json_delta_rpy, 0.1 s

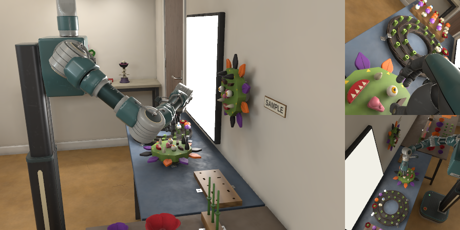R 453 71 144, -2 0 -100, -16 99 0, 36, tips 15 21 124, 24 72 125, 7 72 125, -10 40 65, -22 40 58. Base. Camera 197 -1295 626, 18 94 -28, 98 -19 -1

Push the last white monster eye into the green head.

{"arm": {"position": {"x": -2.6, "y": -23.2, "z": 13.6}, "rotation": {"roll": -0.4, "pitch": 0.0, "yaw": -5.4}}}
